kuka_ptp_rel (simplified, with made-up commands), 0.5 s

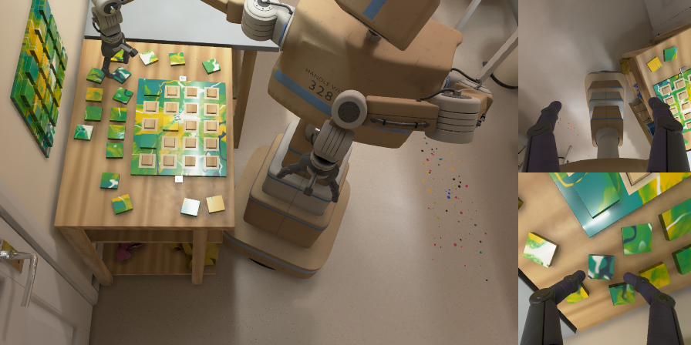R joints 91 107 -111 73 -71 5 65, 100 -706 57, 0 0 -100, 99 -14 0, 57, tips 0 -37 146, 0 36 147. L joints 131 -12 -107 80 -71 43 -87, 349 -1 294, 0 0 -100, 0 -100 0, 126, tips 0 75 146, 0 -74 147. Torso joints 524. Base. Camera 892 -62 1328, -45 -6 -89, -38 92 14

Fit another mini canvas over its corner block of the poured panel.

R: PTP_REL {A1 -0.02, A2 0.00, A3 -0.36, A4 -0.20, A5 0.36, A6 0.20, A7 -0.15}
R: GRIP(56.7)
L: PTP_REL {A1 0.03, A2 -0.02, A3 0.07, A4 0.05, A5 -0.02, A6 -0.02, A7 0.08}
